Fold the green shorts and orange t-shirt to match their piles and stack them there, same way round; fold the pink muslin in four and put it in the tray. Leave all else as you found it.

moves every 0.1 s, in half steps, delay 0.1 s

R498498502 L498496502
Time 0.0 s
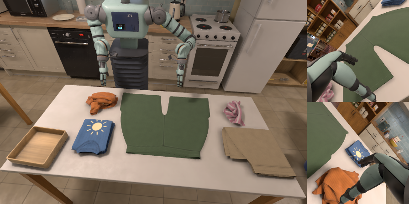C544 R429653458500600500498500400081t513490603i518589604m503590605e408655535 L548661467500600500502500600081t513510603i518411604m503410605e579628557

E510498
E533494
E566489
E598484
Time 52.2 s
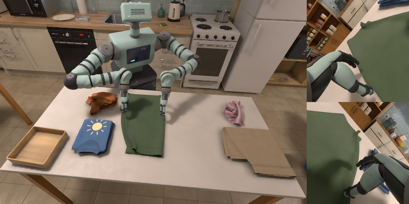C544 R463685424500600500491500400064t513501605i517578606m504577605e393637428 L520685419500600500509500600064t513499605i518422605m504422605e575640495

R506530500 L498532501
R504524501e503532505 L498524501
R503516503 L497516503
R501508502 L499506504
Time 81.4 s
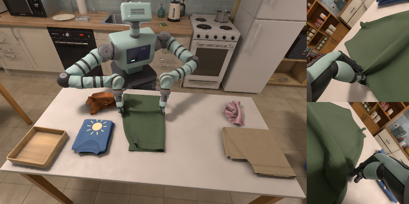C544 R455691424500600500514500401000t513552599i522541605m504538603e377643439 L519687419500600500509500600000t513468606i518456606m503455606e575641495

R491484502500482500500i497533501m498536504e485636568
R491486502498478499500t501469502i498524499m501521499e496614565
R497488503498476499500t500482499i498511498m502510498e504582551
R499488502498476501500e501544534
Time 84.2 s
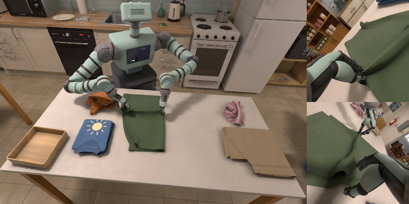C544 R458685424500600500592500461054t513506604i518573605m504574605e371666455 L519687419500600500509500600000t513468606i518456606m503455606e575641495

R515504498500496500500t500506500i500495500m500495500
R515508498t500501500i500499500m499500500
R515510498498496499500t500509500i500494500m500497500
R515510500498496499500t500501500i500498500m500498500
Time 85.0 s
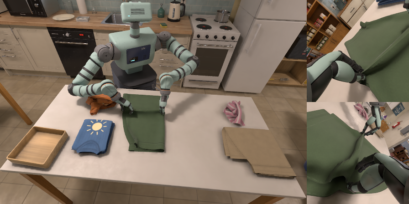C544 R463690423500600500594500467040t513514604i518566605m503567605e377671454 L519687419500600500509500600000t513468606i518456606m503455606e575641495

R504514501
R504514501
R501512502
R501510502
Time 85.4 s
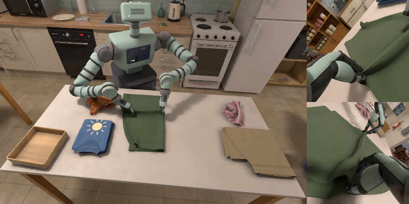C544 R464694422500600500594500467042t513512604i518567605m503567605e378673456 L519687419500600500509500600000t513468606i518456606m503455606e575641495

R501506502
hold
R499502502
hold
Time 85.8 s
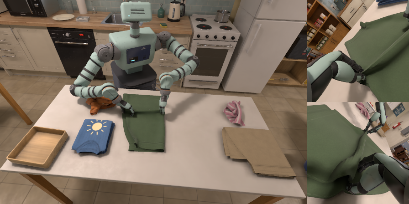C544 R464695422501600500594499467042t513512604i518567605m503567605e378674456 L519687419500600500509500600000t513468606i518456606m503455606e575641495

hold
R501502502t500504500i500497500m500499500
R504502501t501516498i499490499m500495500
R504502501t502527493i499482496m500491498
R504502501t503533488i499477494m501488497
R502502501t503526489i500479493m501488497
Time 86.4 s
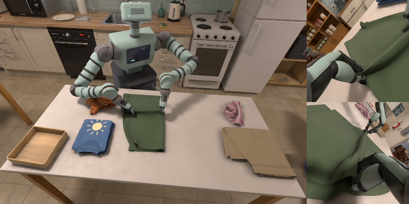C544 R465695422501600500594499467016t514530601i517557604m503560604e378674456 L519687419500600500509500600000t513468606i518456606m503455606e575641495

R502500501499500502500t502515493i500484495m500490498
Rt501509497i500487497m500494500
R501500502i499486496m500495499
R501500502t501509497i499487496m500495499
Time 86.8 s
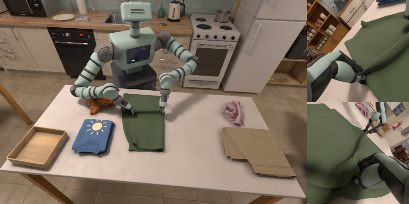C544 R465695422501600500594499467002t514538599i518552604m504553603e379674455 L519687419500600500509500600000t513468606i518456606m503455606e575641495

R502500501m500495499
R504502501t501509497i500488496
R504502501t501512495i500485495m500494499
Rt502519490i500481492m500492497
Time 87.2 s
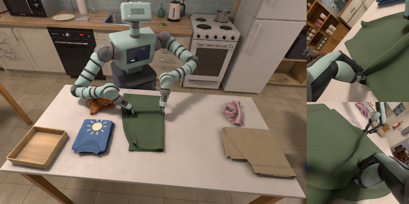C544 R466695422501600500594499467001t514537601i517551604m504551603e380674455 L519687419500600500509500600000t513468606i518456606m503455606e575641495

R504502501t503520489i499481492m500492497
R504502501t502521489i497481492m501492497
Rt501523488m501491497e508508500
R502502501
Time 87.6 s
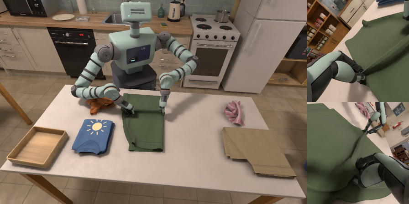C544 R467695421501600500594499467000t514537601i519549604m504550604e381675454 L519687419500600500509500600000t513468606i518456606m503455606e575641495

R504502499t504523487i501480491m500491496
Rm500491496
hold
Rt504524487
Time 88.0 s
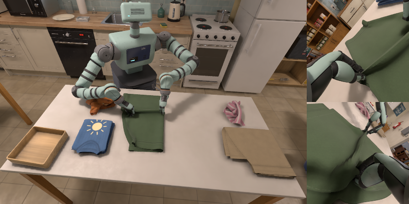C544 R467695421500600500594500467000t513536602i515549604m503549604e381675454 L519687419500600500509500600000t513468606i518456606m503455606e575641495

Ri501479491
Rm501491496
Rt504525486
Ri499479490m500490496
R499502504
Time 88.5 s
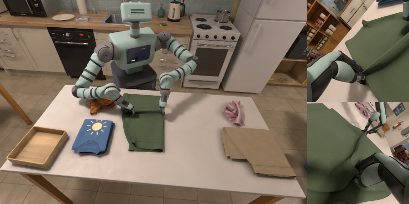C544 R467695421500600500594500467000t514536602i518548605m504549604e381675454 L519687419500600500509500600000t513468606i518456606m503455606e575641495

R499496504m500490495
R497490503t504526485 L502494501
R496480505 L502492501
R496472505i500478489 L501490502
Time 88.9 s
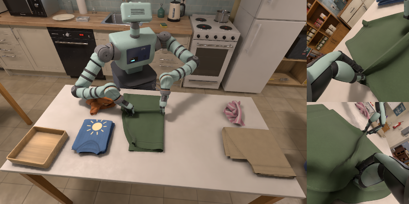C544 R467693422500600500594500467000t513536602i516549605m504548604e381674453 L519686419500600500509500600000t513468606i518456606m503455606e575641495

R496466507 L501486502
R496462507 L501484502
R496462507500506500500m500490495 L501482502
R496462507500510500500e499480487 L501480502
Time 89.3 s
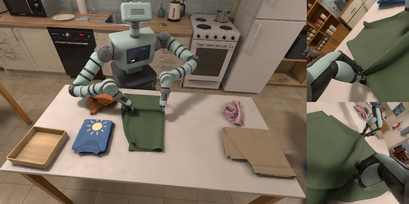C544 R466685423500600500594500465000t514536602i518549605m504548604e379668450 L519683419500600500509500600000t513468606i518456606m503455606e575639495

R496462505500512500500e500480485 L501476502
R496462505500512500500e498476485 L501472502
R496462505500512500500e497472482 L501468502
R496462505500514500500e497470482 L503464503
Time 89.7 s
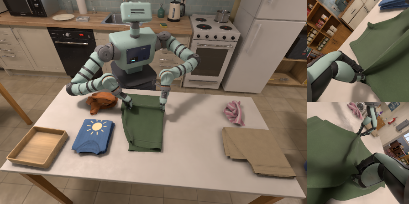C544 R465678423501600500590499457000t514536602i518549605m503548604e378663447 L519678419500600500509500600000t513468606i518456606m503455606e575636494

R496464507500512500500e498472485 L503464503
R496468505500510500500e499474487 L501464502
R496474505500508500500e501478490 L501472502
R499480504500506500500e502486492 L503478503
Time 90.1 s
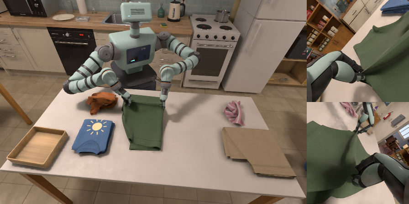C544 R465671424501600500586499449000t514536602i518549605m503548604e377657444 L519672419500600500509500600000t513468606i518456606m503455606e575632494

Re504494495
hold
hold
R497496503499500502500
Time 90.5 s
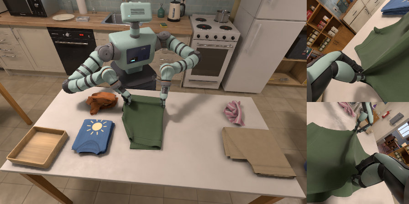C544 R465670424501600500586499448000t514536602i518549605m503548604e377656444 L519671419500600500509500600000t513468606i518456606m503455606e576631494

hold
hold
Rt503527485
hold
